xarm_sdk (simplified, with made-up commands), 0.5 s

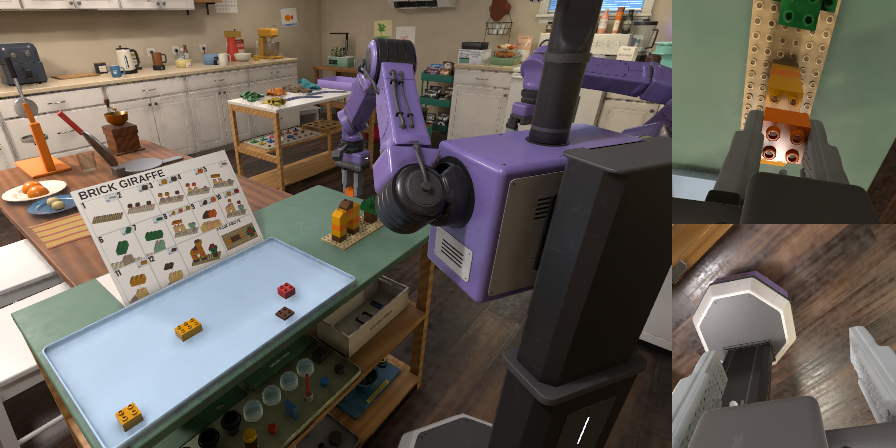R 355 -260 290, 0 0 -100, 0 -100 0, 94. L 573 149 151, 0 0 -100, -87 -49 0, 31. Base. Camera -465 564 618, 84 -29 -46, -34 -94 -2
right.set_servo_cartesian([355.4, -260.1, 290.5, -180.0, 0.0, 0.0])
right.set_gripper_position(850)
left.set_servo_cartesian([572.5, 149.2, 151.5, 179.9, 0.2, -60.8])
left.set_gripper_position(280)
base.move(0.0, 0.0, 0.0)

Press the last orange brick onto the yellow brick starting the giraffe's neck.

right.set_servo_cartesian([354.8, -259.8, 290.6, -180.0, 0.0, 0.0])
left.set_servo_cartesian([574.6, 147.2, 144.3, 180.1, -0.1, -60.7])
left.set_gripper_position(194)
base.move(0.1, -0.1, 0.0)
